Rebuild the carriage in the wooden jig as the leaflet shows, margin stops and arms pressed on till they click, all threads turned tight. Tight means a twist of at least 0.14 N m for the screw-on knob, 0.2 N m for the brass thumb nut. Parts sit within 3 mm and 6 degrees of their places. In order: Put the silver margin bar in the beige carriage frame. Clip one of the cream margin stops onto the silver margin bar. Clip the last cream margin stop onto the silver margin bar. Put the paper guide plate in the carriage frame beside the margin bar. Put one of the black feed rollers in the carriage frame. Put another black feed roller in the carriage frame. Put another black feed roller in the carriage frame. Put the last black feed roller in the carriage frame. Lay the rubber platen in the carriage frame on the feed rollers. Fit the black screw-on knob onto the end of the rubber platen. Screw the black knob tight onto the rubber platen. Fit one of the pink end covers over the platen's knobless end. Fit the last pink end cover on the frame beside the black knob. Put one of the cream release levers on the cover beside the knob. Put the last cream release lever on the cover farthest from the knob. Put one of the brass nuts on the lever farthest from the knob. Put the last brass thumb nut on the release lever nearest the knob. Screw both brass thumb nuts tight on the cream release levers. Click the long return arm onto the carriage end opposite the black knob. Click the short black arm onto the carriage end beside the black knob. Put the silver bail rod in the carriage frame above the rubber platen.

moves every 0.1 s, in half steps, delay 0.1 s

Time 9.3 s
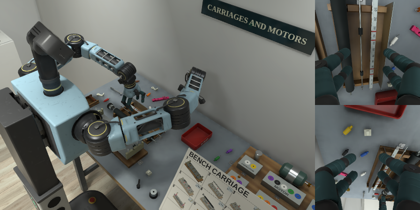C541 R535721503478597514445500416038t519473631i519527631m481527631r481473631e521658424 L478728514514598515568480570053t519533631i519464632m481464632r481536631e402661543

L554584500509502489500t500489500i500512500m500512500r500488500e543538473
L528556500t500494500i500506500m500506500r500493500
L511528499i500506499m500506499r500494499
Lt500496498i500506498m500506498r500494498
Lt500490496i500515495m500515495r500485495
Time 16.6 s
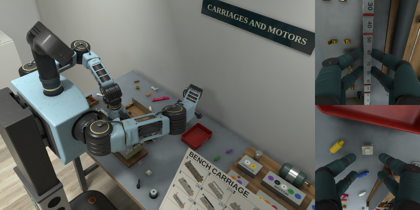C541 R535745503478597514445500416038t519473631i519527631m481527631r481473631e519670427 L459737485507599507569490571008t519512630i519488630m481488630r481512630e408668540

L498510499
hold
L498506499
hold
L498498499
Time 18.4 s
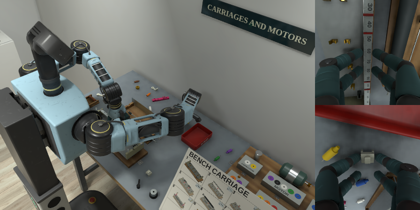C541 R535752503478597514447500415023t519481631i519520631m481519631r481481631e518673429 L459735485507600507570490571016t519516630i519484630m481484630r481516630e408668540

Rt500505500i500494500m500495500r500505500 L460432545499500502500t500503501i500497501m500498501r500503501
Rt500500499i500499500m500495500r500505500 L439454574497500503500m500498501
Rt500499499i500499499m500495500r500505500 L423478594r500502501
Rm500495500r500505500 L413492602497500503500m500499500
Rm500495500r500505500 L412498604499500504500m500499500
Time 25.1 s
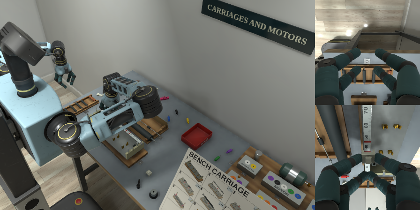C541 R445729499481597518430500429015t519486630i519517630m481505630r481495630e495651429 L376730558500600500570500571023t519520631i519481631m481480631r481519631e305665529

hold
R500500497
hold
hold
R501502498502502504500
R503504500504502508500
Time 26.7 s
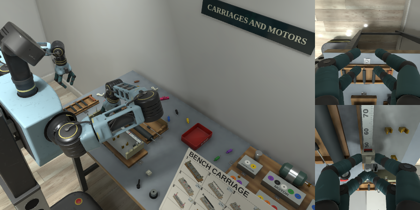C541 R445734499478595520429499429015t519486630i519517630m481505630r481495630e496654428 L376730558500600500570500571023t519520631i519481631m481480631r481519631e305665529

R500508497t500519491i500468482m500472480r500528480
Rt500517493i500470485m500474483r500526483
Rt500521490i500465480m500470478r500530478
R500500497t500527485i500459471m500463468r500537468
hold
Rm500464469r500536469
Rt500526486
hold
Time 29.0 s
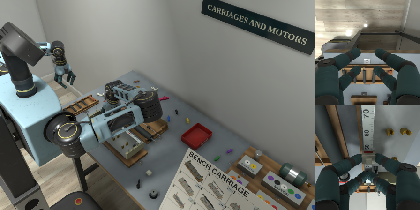C541 R445735499478596520429499429016t518486629i519518630m481505630r481495630e496655428 L375730558500600500570500571023t519520631i519481631m481480631r481519631e305665529

R504478493t500489501i500509500m500516500r500485500
R509460486501498498500t501485501i500513500m500519500r500482500
R521446468500488497500t500491501i500508500r500484500
R534442445499478494500t500498501i500501500m500509500r500491500
R554450418498464493500t500501501i500497500m500504500
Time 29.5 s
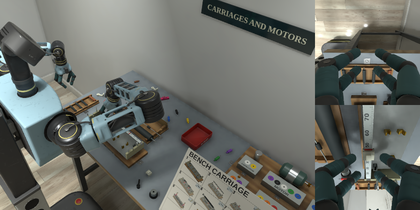C541 R447729497478596520432499427042t518472630i519530631m481524631r481476631e498652422 L375730558500600500570500571023t519520631i519481631m481480631r481519631e305665529

R568464395498452493500
R577474384498442490500r500499500
R577480377496434492500
R577480377496430492500e511506380
R577482377495426493500e501506385
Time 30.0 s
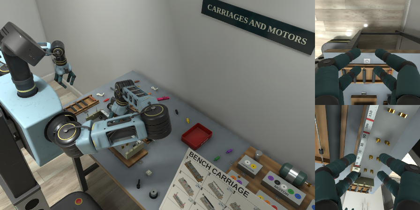C541 R460722478479597513458503409038t518473631i519528631m481526631r481474631e503651403 L376730558500600500570500571023t519520631i519481631m481480631r481519631e305665529

R579482379495424493500
R579482379494422495500
R579482379494422498500
R580482377494424501500
R579488376496426502500
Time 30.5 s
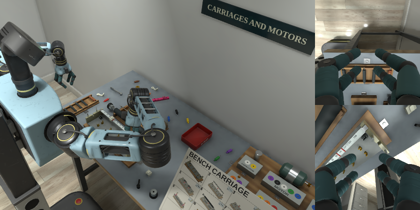C541 R477718453479598499511502401038t518473631i519527631m481526631r481474631e502654378 L376730558500600500570500571023t519520631i519481631m481480631r481519631e305665529

R576498379495428503500
R569530391495434503500
R559566406493440505500
R539602436495450503500
R522624464495462503500
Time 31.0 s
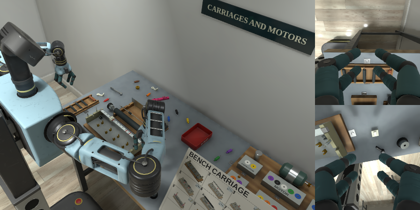C541 R492721429480597487556501417038t518473631i519527631m481526631r481474631e495661360 L376730558500600500570500571023t519520631i519481631m481480631r481519631e305665529

R508624484497476500500e517510524
R502610494e518508528
R500572497e513504519
hold
hold
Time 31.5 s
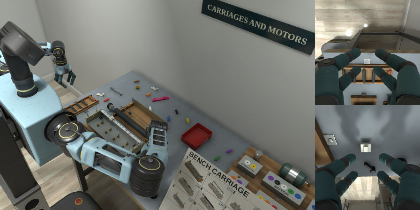C541 R495745425481597482570500429038t518473631i519527631m481526631r481474631e497664364 L376730558500600500570500571023t519520631i519481631m481480631r481519631e305665529

hold
hold
hold
hold
R496518499t500505500i500496500m500496500r500504500
R492534501499502502500
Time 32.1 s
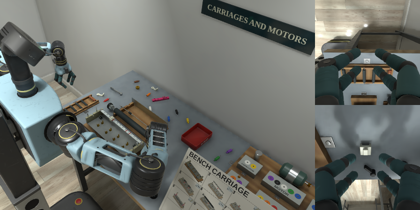C541 R495746425482597482570500429037t518474631i519527631m481526631r481474631e497664364 L376730558500600500570500571023t519520631i519481631m481480631r481519631e305665529

R492542501t500505500i500496500m500496500r500504500
R494534501t500505500i500496500m500496500r500504500
Rt500505500i500496500m500496500r500504500
R497508497t500505500i500496500m500496500r500504500
Rt500505500i500496500m500496500r500504500
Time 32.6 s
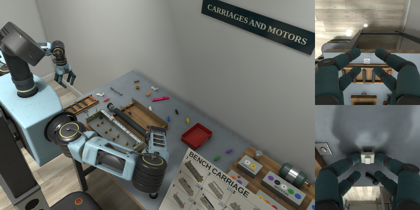C541 R494752425481596482569500428024t518481631i519521631m481520631r481480631e498665367 L376730558500600500570500571023t519520631i519481631m481480631r481519631e305665529

Rt500505500i500496500m500496500r500504500
Rt500505500i500496500m500496500r500504500
Rt501500500i500501501m500496501r500504501
Ri500501500m500496500r500504500
R501504496t500500499m500496500r500504500
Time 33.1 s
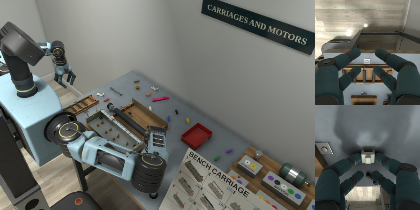C541 R494752425481597482570500428020t519483631i519519631m481514631r481486631e498665366 L375730558500600500570500571023t519520631i519481631m481480631r481519631e305665529

Rm500495500r500505500
Rr500505500
Rt500500501m500495500r500505500
Rm500495500r500505500
Rm500495500r500505500
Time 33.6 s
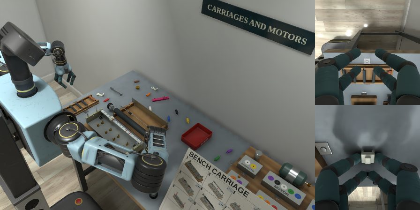C541 R494752425481597482569500428021t518482631i519520631m481508631r481492631e498665366 L376730558500600500570500571023t519520631i519481631m481480631r481519631e305665529

Rt500508497i500488496m500489495r500511495
Rt500525488i500464481m500468477r500532477
R501502496t500537476i500451461m500456455r500544455
R501488496t501538472i500450454m500454448r500545448
R500470497t501537473m500455449r500545449
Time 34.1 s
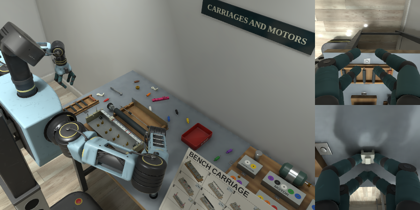C541 R494752425481597482569500428014t518486630i519516630m481505630r481496630e498665366 L376730558500600500570500571023t519520631i519481631m481480631r481519631e305665529

R498438499500502500500t500534477i500452458m500456454r500543454
R498412499501508498500t499530483i500456467m500460463r500540463
R497386503501526496500t499525487i500461474m500465471r500535471
R491374511502548494500t500523489i500463478m500467475r500533475
R478380536502566491500t500527485i500459472m500463469r500537469
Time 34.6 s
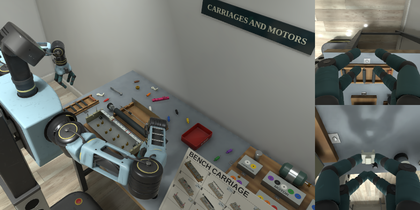C541 R494737425481597484563500423015t518486630i519517630m481505630r481496630e496664361 L376730558500600500570500571023t519520631i519481631m481480631r481519631e305665529

R464400563502578491500t500530481i500455466m500460462r500540462
R451432592502588494500t500533478i500452460m500457456r500543456
R443462611503594497500t500536474i500450453m500455449r500545449
R437482621504596501500t500535476
R433494623506598502500
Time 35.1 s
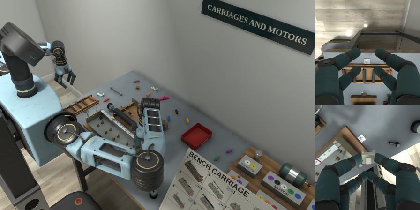C541 R484720444481598499503499400014t518486629i519517630m481504630r481496630e499659369 L376730558500600500570500571023t519520631i519481631m481480631r481519631e305665529

R433498623506596505500r500544450e528474598
R431502622505592507500e523474604
R434514622505584509500e517478612
R437528614505574509500
R454552584506556508500
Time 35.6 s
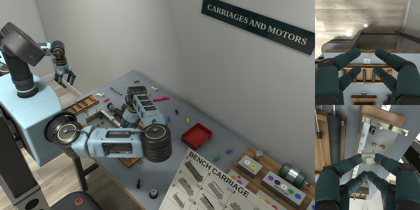C541 R471722470481597513443500418014t518486629i519517630m481504630r481496630e504654391 L376730558500600500570500571023t519520631i519481631m481480631r481519631e305665529

R472568547505536507500
R489556517505520504500
R496532502
hold
Rt501531481i500453460m500458458r500542458
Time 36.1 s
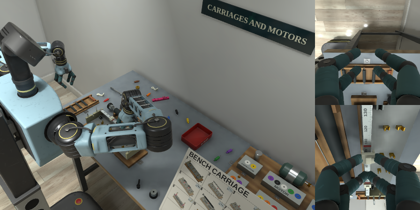C541 R467731476481597518430500429014t518486629i519517630m481504630r481496630e504657398 L376730558500600500570500571023t519520631i519481631m481480631r481519631e305665529

Rt501527486i500457469m500462467r500537467
Rt501522490i500463477m500468476r500532476
R501502498500500503500t500516493i500470484m500474483r500525483
R506504499501504508500t500517493
R507506501502506510500
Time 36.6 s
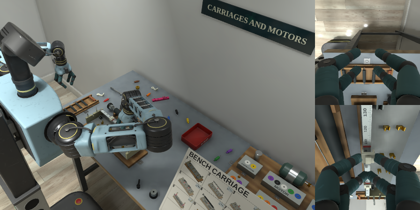C541 R467731477480596518430499429015t519485630i519517630m481505630r481495630e505657398 L376730558500600500570500571023t519520631i519481631m481480631r481519631e305665529

hold
R501504498
R498506499
R498510499
R498510499
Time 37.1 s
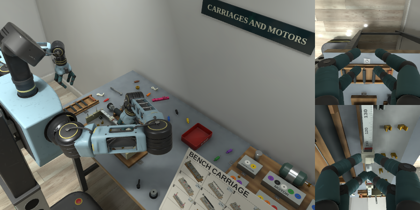C541 R468732477477595520428497431016t519485630i519517630m481505630r481495630e505659396 L376730558500600500570500571023t519520631i519481631m481480631r481519631e305665529

R500510497
R500510497
R500512497r500526483
R501512498500500500500
R501510498t500522490i500465479m500469478r500531478
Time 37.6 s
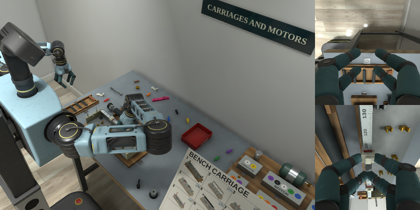C541 R468735477477595520428497431015t519485630i519517630m481505630r481495630e505660397 L375730558500600500570500571023t519520631i519481631m481480631r481519631e305665529

R501498498t500526486i500459472m500464470r500536470
Rt500527485i501459470m500463468r500537468
Rr500537469
Rt500526486
Ri501458470m500463469
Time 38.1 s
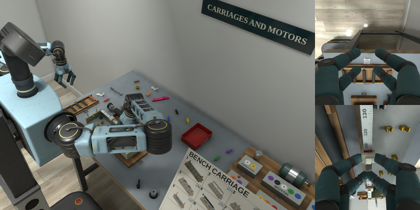C541 R468734477477595519428497431015t519486630i519517630m481505630r481495630e505660397 L376730558500600500570500571023t519520631i519481631m481480631r481519631e305665529

hold
R503502497t500529483i501455465m500460463r500540463
R503506497t500524488i501461473m500465472r500535472
R503508497i501462474m500466473r500534473
R503512497t500527485i501457468m500462467r500538467
R503514497t500531482i501454462m500459460r500541460
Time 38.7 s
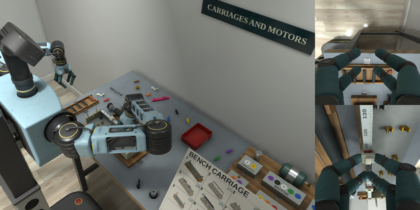C541 R468735477477595520428497431015t519486630i519517630m481505630r481495630e505660397 L375730558500600500570500571023t519520631i519481631m481480631r481519631e305665529

R503516497t500534479i501451456m500456454r500544454
R503516497t500535476i501450451m500455449r500545449
R503516497
hold
R503514497t501536475i500450454r500544450
hold
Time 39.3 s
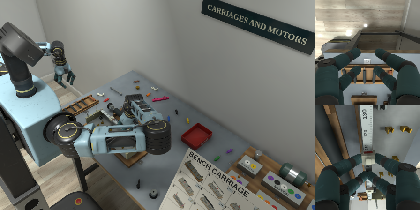C541 R468735477478596519428497431014t518486629i519517630m481504630r481496630e505660398 L375730558500600500570500571023t519520631i519481631m481480631r481519631e305665529

hold
R503506497t500525486i500461475m500465471r500535471
R503500497t500506497i500489496m500490495r500510495
R503498497t500498500i500501500m500502500r500498500
R504494495t500496500i500503500m500503500r500497500
R504484493t500493501i500505500m500508500r500492500
R508470494t500489501i500508500m500515500r500484500
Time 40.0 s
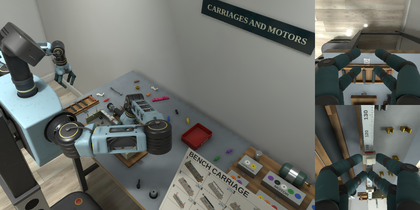C541 R468735477477595519428497431023t518482629i519522631m481509630r481492630e505660397 L376730558500600500570500571023t519520631i519481631m481480631r481519631e305665529

R512456507500500497500t500494501i500508500m500515500
R522452526497500495500i500502500
R537464559492498491500i500498500m500506500r500495500
R550482585489498488500t500500501
R557498604487498484500r500498501
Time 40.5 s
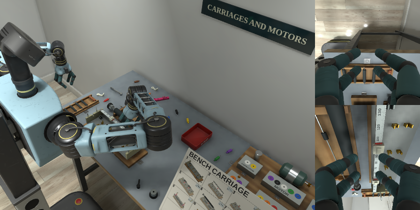C541 R473727482480597517428497430034t518476630i519526631m481523631r481477630e504657399 L376729558500600501570500571023t519520631i519481631m481480631r481519631e305665529

R560506609487498481500e468492627
R562508610487498481500i500499500
R562510610487498481500
R562514608487498481500
R559518605490498481500
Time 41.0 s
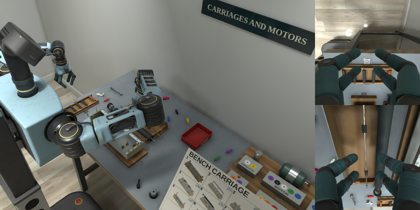C541 R486729505491599505429498429032t518476631i519524631m481524631r481476631e498657425 L376730558500600500570500571023t519520631i519481631m481480631r481519631e305665529

R550530585491498485500
R536538560496500489500
R519532531499500492500
R508520512
hold
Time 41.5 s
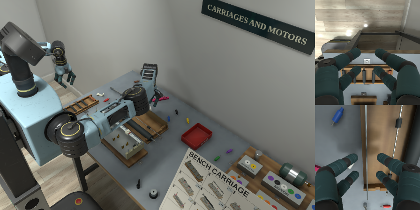C541 R495735520499600500430499429032t518476631i519524631m481524631r481476631e484664445 L376730558500600500570500571023t519520631i519481631m481480631r481519631e305665529

R503502497501500498500
hold
hold
hold
R497516497t500505500i500496501m500496501r500506500
R494532498
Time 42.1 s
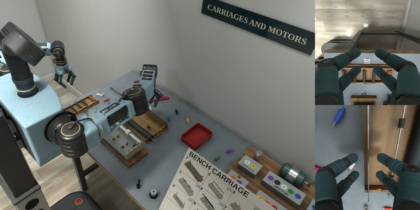C541 R495736521500600500430500429030t518477631i519524631m481524631r481477631e483665446 L376730558500600500570500571023t519520631i519481631m481480631r481519631e305665529

R494540498t500505500i500495500m500496500r500506500
R497532497t500505500i500494500m500495500r500506500
R497518497t500505500i500494500m500494500r500506500
Rt500506500i500494500r500506500
Rt500506500i500494500m500495500r500506500
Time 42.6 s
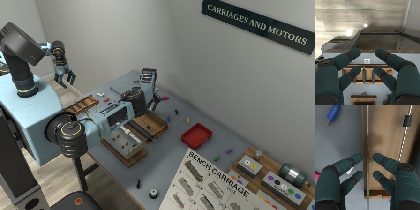C541 R494742521500600500430500429016t518484631i519516631m481517631r481485631e482668447 L376730558500600500570500571023t519520631i519481631m481480631r481519631e305665529

R501500496t500506500i500494500m500495500r500506500
Rt500506500i500494500m500495500r500506500
Rt500506500i500494500m500495500r500506500
Rt500505500i500494500m500495500r500505500
Rt500501500i500499500m500495500r500501500
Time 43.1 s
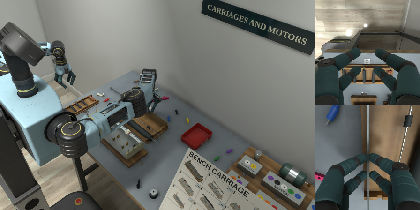C541 R494742521500600500430500429000t518493632i519509632m481510632r481493632e482669447 L376730558500600500570500571023t519520631i519481631m481480631r481519631e305665529

Rt500505497i500491496m500493497r500508496
Rt500515492i500477487m500479489r500522487
Rt500524485i500466476m500468478r500534476
Rt500525483i500463472m500465474r500536472
R498488496t500524484r500535473
R498478496
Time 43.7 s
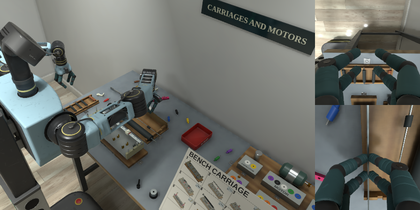C541 R494742521500600500430500429000t518495630i519508631m481508631r481495631e482668447 L376730558500600500570500571023t519520631i519481631m481480631r481519631e305665529

R498464496
R500452497
R500442497
R500440497
R498454496
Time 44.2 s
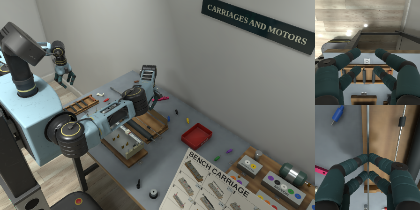C541 R494734521500600500430500429000t518495630i519508631m481508631r481495631e483663446 L376730558500600500570500571023t519520631i519481631m481480631r481519631e305665529

hold
hold
hold
hold
B495500500
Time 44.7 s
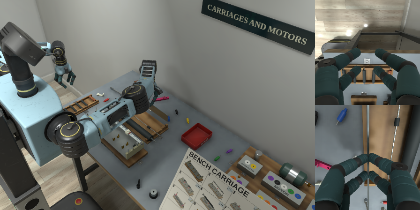C541 R494729521500600500430500429000t518495630i519508631m481508631r481495631e483662445 L376730558500600500570500571023t519520631i519481631m481480631r481519631e305665529

B483498500
B468497500
B459496500
B460496500
R498496493t500523486 B473497500
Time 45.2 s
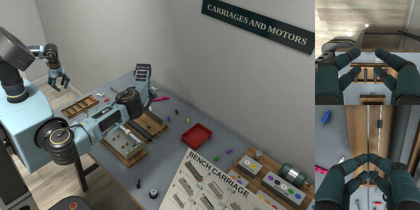C541 R484729509500600501430501429000t518495630i519508631m481508631r481495631e475661433 L365729546500600501570499571023t519520631i519481631m481480631r481519631e295665517

hold
hold
hold
hold
hold
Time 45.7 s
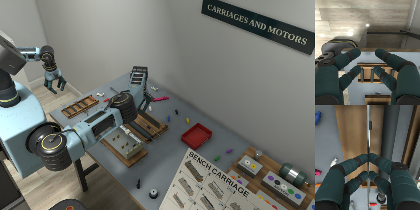C541 R484730508499600500430499429000t518495630i519507631m481508631r481495631e472662432 L366730546500600500570501571023t519520631i519481631m481480631r481519631e295665515

hold
hold
hold
hold
hold
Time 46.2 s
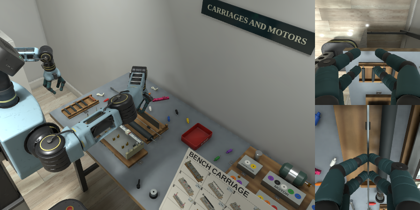C541 R483730507500600500430500429000t518495630i519507631m481508631r481495631e473662432 L365730544500600500570500571023t519520631i519481631m481480631r481519631e294665515

hold
R481484479 L515506476
R464472462 L531518456
R443458443 L550532433
R432448429 L559538419
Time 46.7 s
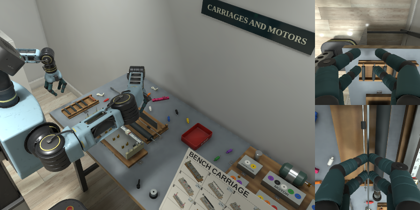C541 R480727504500600501430500429000t518495630i519507631m481508631r481495631e475660429 L368732541500600500570500571023t519520631i519481631m481480631r481519631e295665516

R424442422 L565544411
R420440421m500465473 L563548414
R418448420 L551554428
R418464420 L535554448
R432508431 L518540471
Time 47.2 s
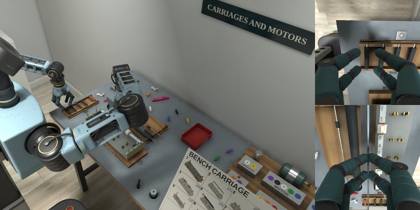C541 R464716489500600501430501429000t518495630i519507631m481507631r481495631e483650416 L380742525499600501570500571023t519520631i519481631m481480631r481519631e305667523

R449550448 L507520485
R470578470
R486580486
R495554493
R498528496500500500500
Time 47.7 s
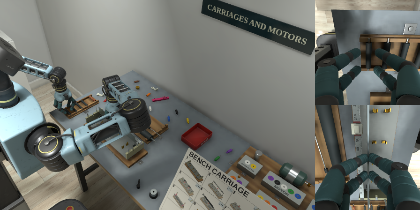C541 R456727481500600500430500429000t518495630i519507631m481507631r481495631e485652413 L382746522500600500570500571023t519520631i519481631m481480631r481519631e308669525

hold
hold
hold
hold
R501500498499500502500
R502502501495500503500
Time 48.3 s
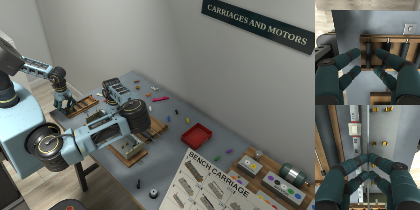C541 R455729481500600500430500429000t518495630i519507631m481507631r481495631e485653413 L382746522500600500570500571023t519520631i519481631m481480631r481519631e308669525

R500502503
R500502503496500502500
R500502500
R501506498
R501508496e497496503
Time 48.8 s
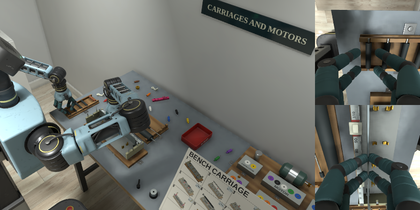C541 R456730482498600497430497429000t518495630i519507631m481507631r481495631e485654415 L382746522500600500570500571023t519520631i519481631m481480631r481519631e308669525

R500510497e496502507
R500510497e496502507
R500512497
R500512497t500522487i500463472
R500510497500500500500
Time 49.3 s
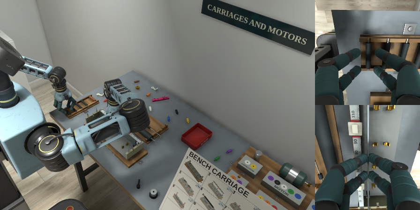C541 R456733482499600497430497429000t518495630i519507631m481507631r481495631e484655416 L382746522500600500570500571023t519520631i519481631m481480631r481519631e308669525

R500510497
R500510497
R500508497
hold
R501502496
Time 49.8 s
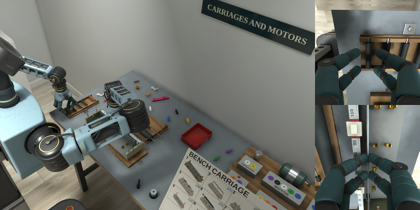C541 R456735482498600497430497429000t518495630i519507631m481507631r481495631e484656416 L382746522500600500570500571023t519520631i519481631m481480631r481519631e308669525

hold
hold
Rt500512494i500479489m500480489r500519489 L502516501t500496500i500505500m500505500r500495500
Rt501500500i500500501m500499500r500499500 L503532503500502500500
R500500497t500498500i500502500m500502500r500498500 L503534503t500496500i500505500m500505500r500495500
R500496497t500496500i500504500m500504500r500496500 L503522500t500496500i500505500m500505500r500495500
